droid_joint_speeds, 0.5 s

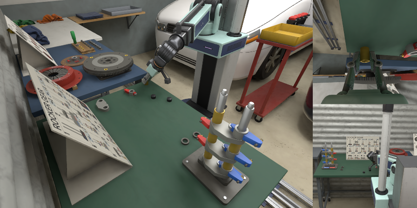R joints -21 79 26 26 -36 -85 103, 550 50 790, 14 -57 -81, 97 24 -1, 24. Torso joints 586. Camera 1031 759 1264, -49 -63 -60, -78 62 -2

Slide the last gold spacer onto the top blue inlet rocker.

[-0.04, 0.11, -0.003, -0.003, 0.00, -0.08, -0.08, 1.00, 0.000]
